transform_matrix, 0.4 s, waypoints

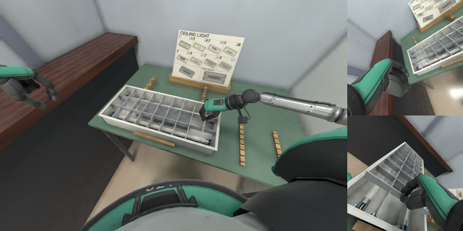R 392 -246 120, 10 10 -99, 48 86 13, 0, tips 15 39 123, 24 51 125, 6 51 125, -10 43 56, -22 42 51. L 408 309 340, 0 0 -100, -94 35 0, 18, tips 15 -30 124, 24 -63 125, 6 -64 125, -10 -40 66, -21 -40 59. Base. Head -12 51. Camera 86 -16 593, 59 -13 -79, -20 -98 1
right matrix: -0.870 0.484 0.096 0.392 0.492 0.865 0.101 -0.246 -0.034 0.135 -0.990 0.120; gripper: 0.000; thumb: 0.015 0.039 0.123; index: 0.024 0.051 0.125; middle: 0.006 0.051 0.125; ring: -0.010 0.043 0.056; little: -0.022 0.042 0.051
left matrix: -0.349 -0.937 0.000 0.408 -0.937 0.349 0.003 0.309 -0.003 0.001 -1.000 0.340; gripper: 0.018; thumb: 0.015 -0.030 0.124; index: 0.024 -0.063 0.125; middle: 0.006 -0.064 0.125; ring: -0.010 -0.040 0.066; little: -0.021 -0.040 0.059
base: 0.000 0.000 0.000
head: -0.206 0.890

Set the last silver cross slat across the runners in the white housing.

right matrix: -0.870 0.487 0.073 0.390 0.493 0.863 0.110 -0.245 -0.009 0.132 -0.991 0.111; thumb: 0.021 0.077 0.101; index: 0.017 0.029 0.113; middle: 0.004 0.031 0.112; ring: -0.011 0.042 0.056; little: -0.022 0.042 0.050
left matrix: -0.349 -0.937 0.000 0.408 -0.937 0.349 0.003 0.309 -0.003 0.001 -1.000 0.341; thumb: 0.015 -0.030 0.125
